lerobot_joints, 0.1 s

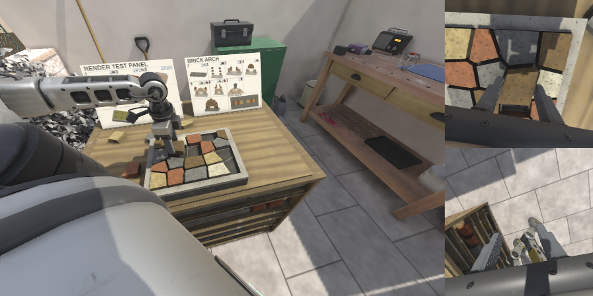R joints 97 86 -89 117 -86 97 -102, 345 -383 208, 0 0 -100, -72 -70 1, 58. L joints 101 98 -111 123 -97 82 -25, 295 416 115, 0 0 -100, 77 64 0, 52. Torso joints 444. Base. Head 37 47. Camera 104 48 496, 54 41 -73, 60 -80 0
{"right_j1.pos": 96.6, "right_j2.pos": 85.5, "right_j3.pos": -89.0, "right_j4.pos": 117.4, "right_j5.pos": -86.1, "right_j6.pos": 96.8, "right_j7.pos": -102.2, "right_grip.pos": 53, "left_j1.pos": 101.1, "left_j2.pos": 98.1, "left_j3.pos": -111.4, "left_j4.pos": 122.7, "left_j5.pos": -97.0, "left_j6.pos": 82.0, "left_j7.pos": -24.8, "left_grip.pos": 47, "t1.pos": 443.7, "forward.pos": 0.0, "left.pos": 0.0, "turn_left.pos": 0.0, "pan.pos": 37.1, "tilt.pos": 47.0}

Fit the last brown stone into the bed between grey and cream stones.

{"right_j1.pos": 96.6, "right_j2.pos": 85.5, "right_j3.pos": -89.0, "right_j4.pos": 117.4, "right_j5.pos": -86.1, "right_j6.pos": 96.8, "right_j7.pos": -102.2, "right_grip.pos": 53, "left_j1.pos": 100.6, "left_j2.pos": 97.8, "left_j3.pos": -111.7, "left_j4.pos": 122.5, "left_j5.pos": -97.3, "left_j6.pos": 81.3, "left_j7.pos": -24.7, "left_grip.pos": 38, "t1.pos": 443.7, "forward.pos": 0.0, "left.pos": 0.0, "turn_left.pos": 0.0, "pan.pos": 37.1, "tilt.pos": 47.0}
